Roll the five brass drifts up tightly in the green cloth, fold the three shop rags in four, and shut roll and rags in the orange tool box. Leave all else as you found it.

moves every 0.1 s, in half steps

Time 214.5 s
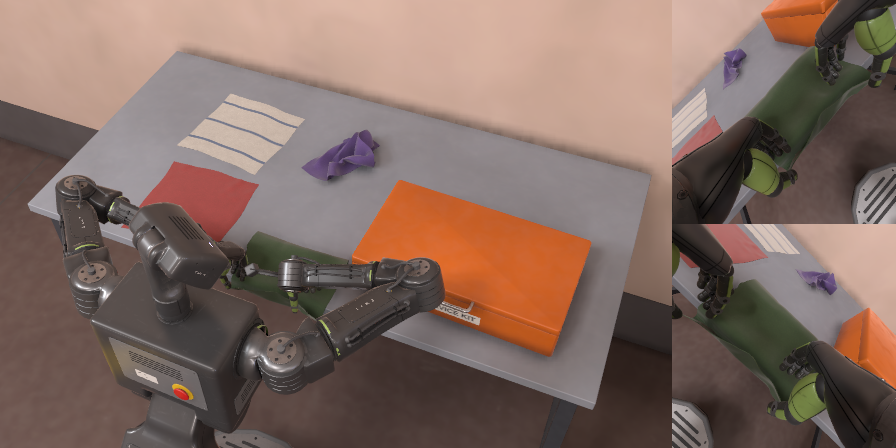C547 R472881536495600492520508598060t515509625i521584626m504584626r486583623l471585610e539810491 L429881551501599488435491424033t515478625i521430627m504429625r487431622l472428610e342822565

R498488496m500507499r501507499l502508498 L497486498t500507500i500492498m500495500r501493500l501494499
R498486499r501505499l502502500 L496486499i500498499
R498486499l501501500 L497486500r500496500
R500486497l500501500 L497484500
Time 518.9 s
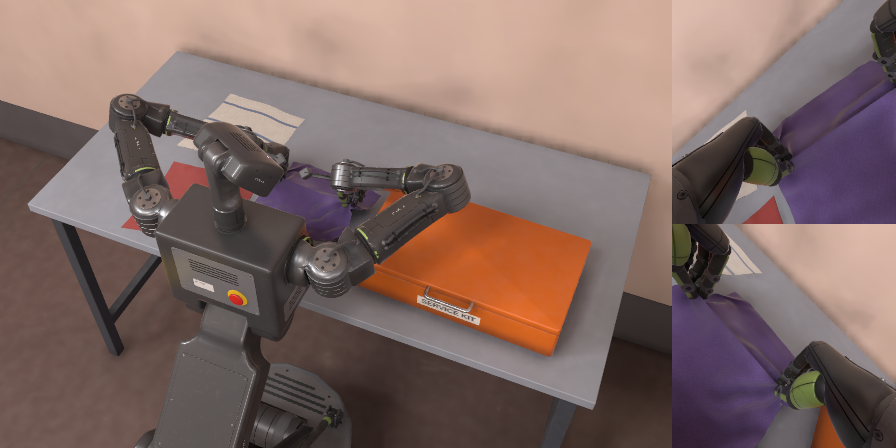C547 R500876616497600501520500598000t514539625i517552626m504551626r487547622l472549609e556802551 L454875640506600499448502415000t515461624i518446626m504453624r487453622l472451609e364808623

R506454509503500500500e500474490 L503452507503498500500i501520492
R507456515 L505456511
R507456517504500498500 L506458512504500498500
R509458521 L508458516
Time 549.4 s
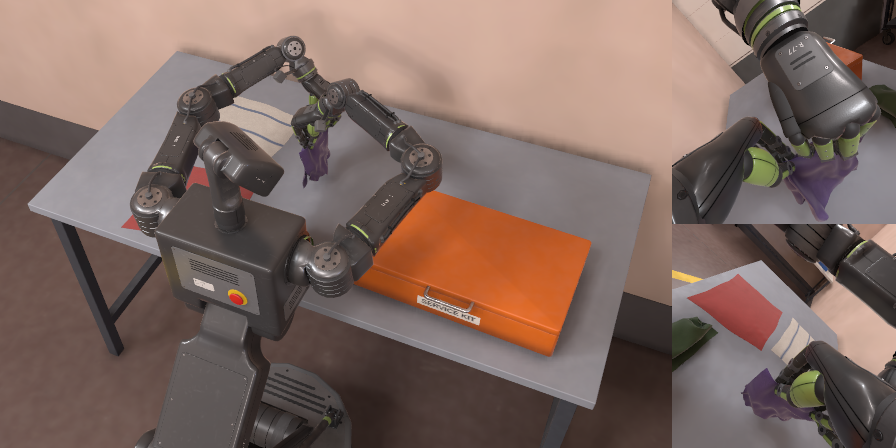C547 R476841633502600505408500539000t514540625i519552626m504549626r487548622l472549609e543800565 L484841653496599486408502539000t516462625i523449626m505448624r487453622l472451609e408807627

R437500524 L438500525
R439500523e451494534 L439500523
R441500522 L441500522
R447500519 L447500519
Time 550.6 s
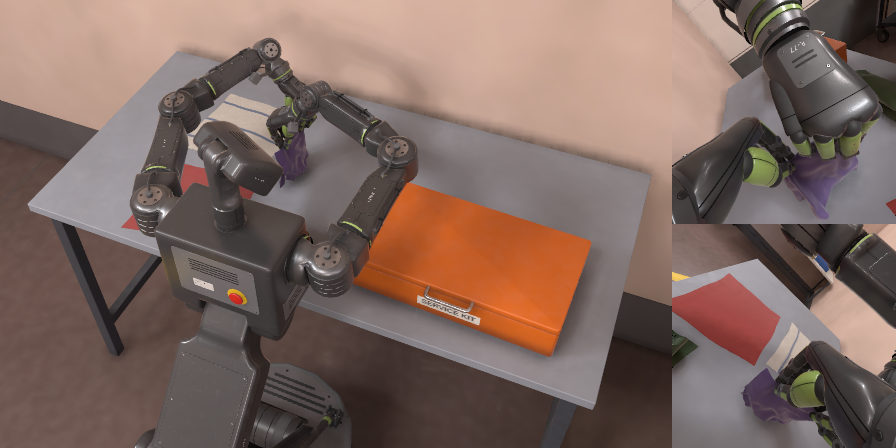C547 R459849640502600505408499539000t514540625i519552626m504550626r487548622l472549609e531803575 L468849660496599486408502539000t516462625i523449626m505448624r487453622l472451609e395811629

R534536483e530516485 L533536481
R536534484e530518485 L534536483
R537534482e532520483 L538534480
R537536482e529520484 L537536479
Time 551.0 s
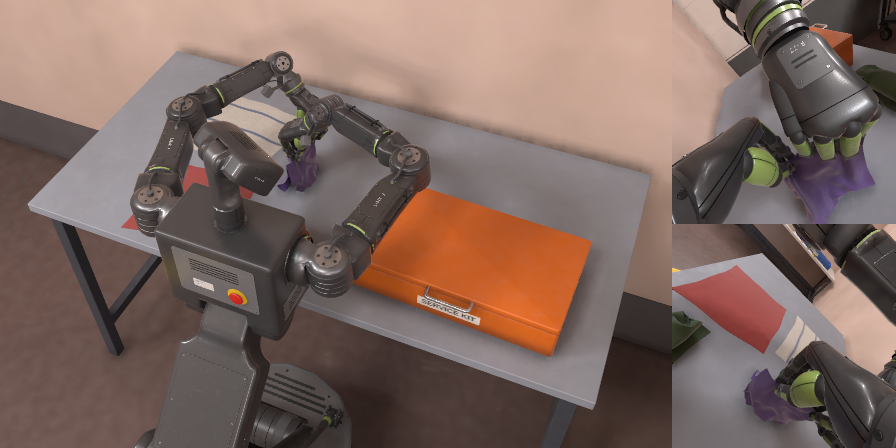C547 R467857637502600505408499539000t514540625i519552626m504550626r487548622l472549609e538806571 L476857656496599486408502539000t516462625i523449626m505448624r487453622l472451609e399815629

R537536482 L535536481
R534534483 L534534483
R534536483 L534534483
R536536484 L534536483
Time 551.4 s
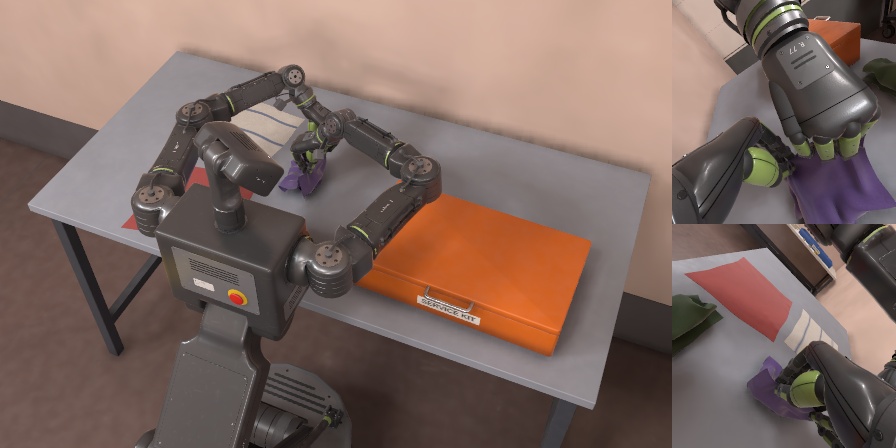C547 R475866633502600505408499539000t514540625i519552626m504550626r487548622l472549609e544811567 L484865653496599486408502539000t516462625i523449626m505448624r487453622l472451609e404819628

R536536484 L534538483
R534536483 L534536483
R534536483 L534536483
R534534483 L534534483
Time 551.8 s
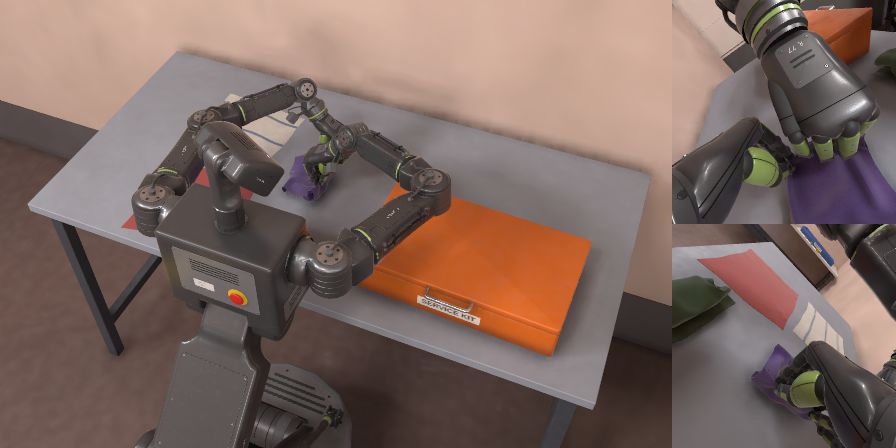C547 R483874630502600505408499539000t514540625i519552626m504550626r487548622l472549609e549816562 L491873650496599486408502539000t516462625i523449626m505448624r487453622l472451609e410824627

R534534483e519516479 L535534481
R536534484 L535532481
R536532484 L535530481
R534526483 L533526481501500498500
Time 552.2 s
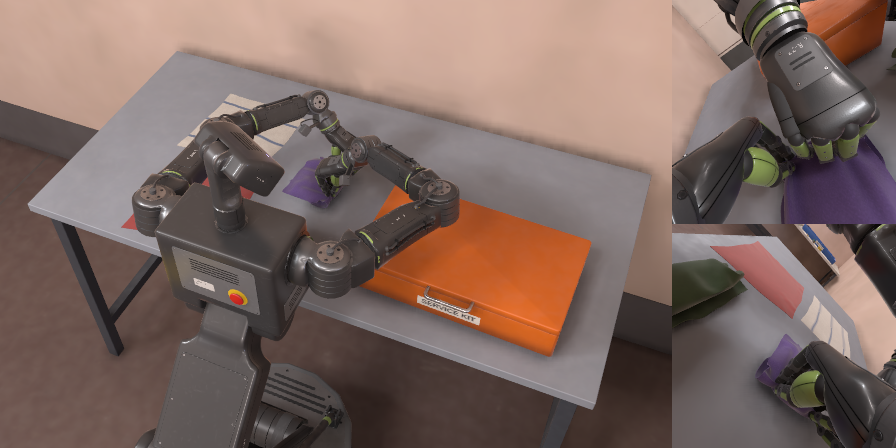C547 R491882626502600505408499539000t514540625i519552626m504550626r487548622l472549609e554820557 L500881646496599486408502539000t516462625i523449626m505448624r487453622l472451609e418828624

R530516485 L529516484
R522510489 L521510488
R516504492 L517506490e524496490
Le515492496
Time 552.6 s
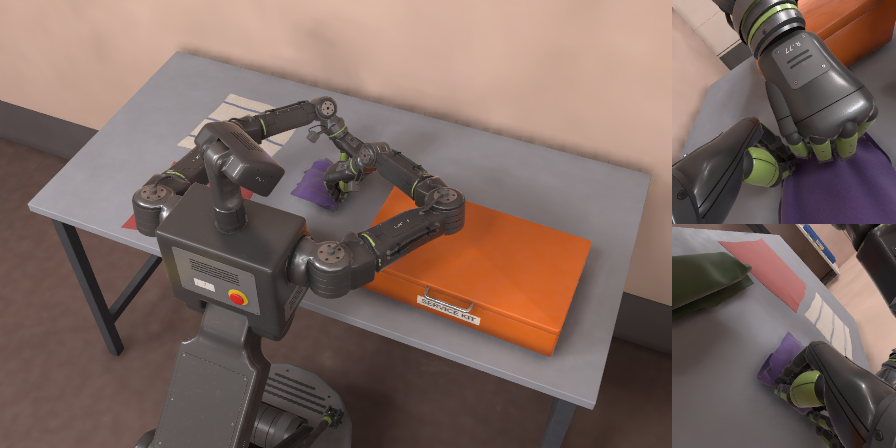C547 R496884624502600505408499539000t514540625i519552626m504550626r487548622l472549609e557822553 L504883644496599486408502539000t516462625i523449626m505448624r487453622l472451609e423829622

R500500497
hold
R498498499
hold
hold
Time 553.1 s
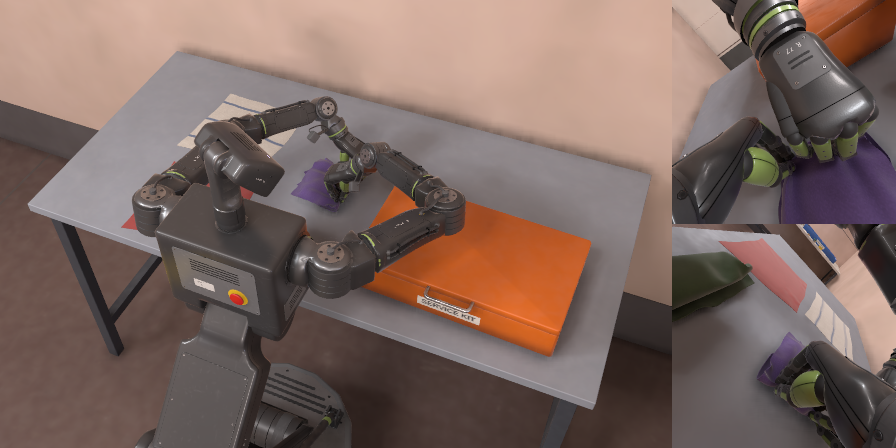C547 R496884624502600505408500539000t514540625i519552626m504550626r487548622l472549609e557822553 L504883644497599486408502539000t516462625i523449626m505448624r487453622l472451609e423828622

Rt503525489i501487495m500494496r500502500l500502501 Lt502477490i497513494m500503498r500498500l499498500
Rt502508496i502500499m499505499r500509501l498510502 Lt500492496i498500499m499494500r499489501l498492501
Rt501488499i502514500m500518499r500519501l499520501 Lt499510500i499485501m499484501r500479501l499480501
Rt500481500i500519500m500521500r499521500l501521500 Lt500518500i500482500m500483501r500479500l500479500
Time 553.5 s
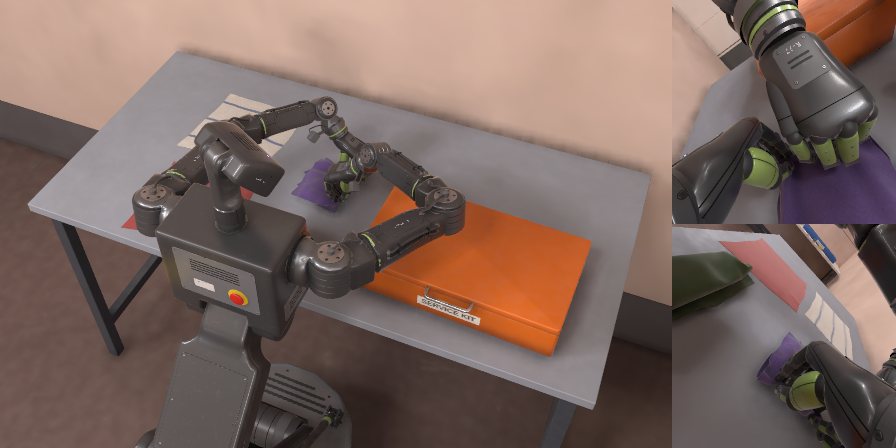C547 R496884624502600505408500539007t515537624i521559626m504560625r487561623l470563610e557822553 L504883644497599486408502539010t515464624i521441626m504438625r487438623l471438610e423828622

Rt500478500i500519499m501518500r501515500 Lt500520501i500480500m500485501r501486499
Rt500488500i500510499m500508500r501509499l501508499 Lt500511500i500490499m500493500r501493499l501492499
Rt500496500i500503500l501503499 Lt500503500i500497499
Ll501498500
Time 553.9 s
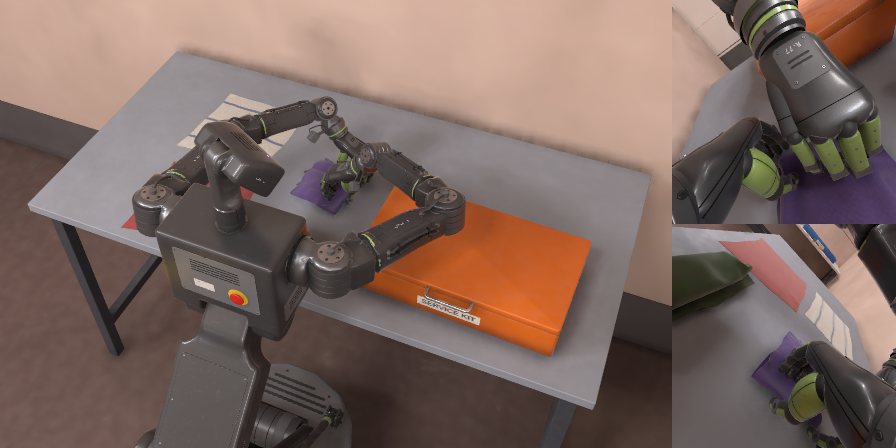C547 R496884624502600505408500539037t515521624i521573625m504572625r488573621l473575609e557822553 L504883644497599486408502539036t515479624i521428625m504427625r488428621l472426609e423828622

hold
Ri500499500
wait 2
R498482499 L498482499
R498466499 L498464499
R498450499500502500500e503472500 L497448498500498500500
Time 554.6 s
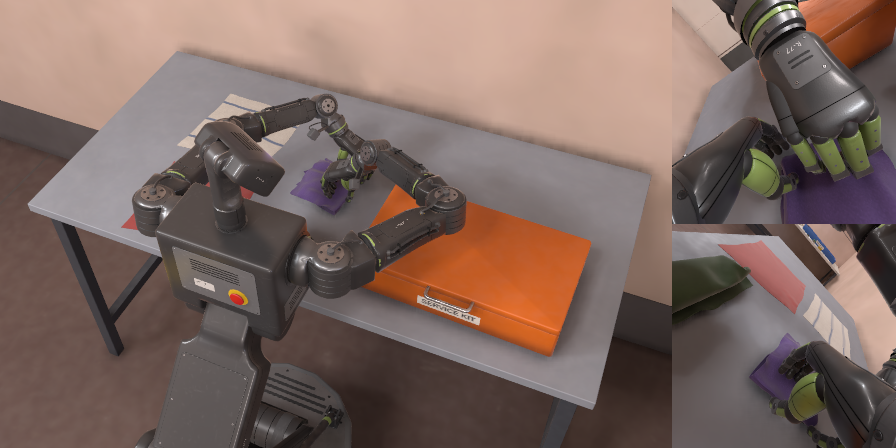C547 R496882624502600505408499539037t515521624i521572625m504572625r488573621l473575609e557820553 L505881644497599486408502539036t515479624i521428625m504427625r488427621l472425609e423827622

R500442497500504500500e503468495 L494444498500496500500
R504444491500508500500 L479444502500490500500
R510450485500514500500 L460448508500486503500
R516456477499516502500 L442454513500484503500
